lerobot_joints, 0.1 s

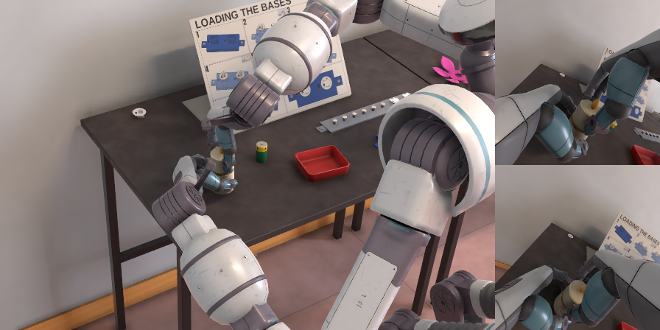R joints 136 -13 -97 98 69 -104 129, 558 330 91, 1 -1 -100, 94 -35 1, 46, tips 22 25 153, 30 93 155, 6 91 154. L joints 22 37 28 122 93 -69 26, 557 334 36, 0 -87 -49, -100 0 1, 47, tips 22 -26 153, 30 -93 155, 6 -94 155. Torso joints 269. Camera -585 1274 1214, 59 -53 -61, -64 -77 4
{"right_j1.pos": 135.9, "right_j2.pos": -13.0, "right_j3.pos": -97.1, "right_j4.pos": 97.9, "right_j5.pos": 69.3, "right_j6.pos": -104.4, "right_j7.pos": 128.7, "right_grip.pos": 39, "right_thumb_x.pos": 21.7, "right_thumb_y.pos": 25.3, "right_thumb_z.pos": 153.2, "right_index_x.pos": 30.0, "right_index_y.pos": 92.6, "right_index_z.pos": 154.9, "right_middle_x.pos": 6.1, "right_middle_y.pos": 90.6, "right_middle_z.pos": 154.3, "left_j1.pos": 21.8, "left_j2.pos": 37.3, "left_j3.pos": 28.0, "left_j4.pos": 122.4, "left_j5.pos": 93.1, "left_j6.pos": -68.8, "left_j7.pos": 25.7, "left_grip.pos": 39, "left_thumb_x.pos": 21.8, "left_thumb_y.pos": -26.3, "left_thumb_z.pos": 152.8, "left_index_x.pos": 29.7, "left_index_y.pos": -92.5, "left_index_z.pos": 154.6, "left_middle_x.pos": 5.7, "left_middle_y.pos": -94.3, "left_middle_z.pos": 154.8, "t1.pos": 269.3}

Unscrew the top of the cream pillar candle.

{"right_j1.pos": 132.9, "right_j2.pos": -6.3, "right_j3.pos": -94.9, "right_j4.pos": 105.7, "right_j5.pos": 59.0, "right_j6.pos": -93.8, "right_j7.pos": 106.4, "right_grip.pos": 26, "right_thumb_x.pos": 22.2, "right_thumb_y.pos": 35.3, "right_thumb_z.pos": 151.2, "right_index_x.pos": 30.0, "right_index_y.pos": 83.1, "right_index_z.pos": 152.9, "right_middle_x.pos": 6.0, "right_middle_y.pos": 86.5, "right_middle_z.pos": 153.3, "left_j1.pos": 21.9, "left_j2.pos": 37.5, "left_j3.pos": 27.9, "left_j4.pos": 122.4, "left_j5.pos": 93.1, "left_j6.pos": -68.9, "left_j7.pos": 25.9, "left_grip.pos": 27, "left_thumb_x.pos": 24.7, "left_thumb_y.pos": -54.1, "left_thumb_z.pos": 145.2, "left_index_x.pos": 29.1, "left_index_y.pos": -75.0, "left_index_z.pos": 150.8, "left_middle_x.pos": 6.3, "left_middle_y.pos": -85.7, "left_middle_z.pos": 152.7, "t1.pos": 269.0}
